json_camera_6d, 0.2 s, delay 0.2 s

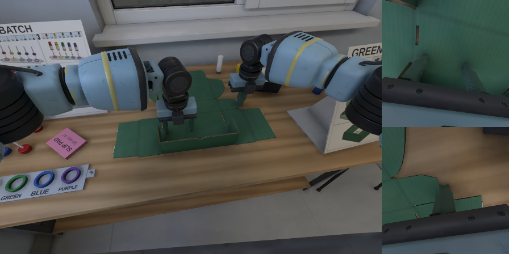R 194 -98 628, 1 62 78, 99 -12 8, 0. L -41 7 542, 0 61 79, 99 -12 9, 70. Base. Camera 1205, 0 -62 -79
{"right": {"position": [0.194, -0.098, 0.628], "rotation": [-0.139, -0.776, 0.616, 0.990, -0.115, 0.078], "gripper": 0.000}, "left": {"position": [-0.041, 0.007, 0.542], "rotation": [-0.150, -0.782, 0.605, 0.989, -0.118, 0.093], "gripper": 0.070}, "base": [0.000, 0.000, 0.000]}

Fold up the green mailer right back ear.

{"right": {"position": [0.184, -0.114, 0.609], "rotation": [-0.140, -0.775, 0.616, 0.990, -0.112, 0.083], "gripper": 0.001}, "left": {"position": [-0.041, 0.018, 0.555], "rotation": [-0.152, -0.778, 0.609, 0.988, -0.119, 0.095], "gripper": 0.070}, "base": [0.000, 0.000, 0.000]}
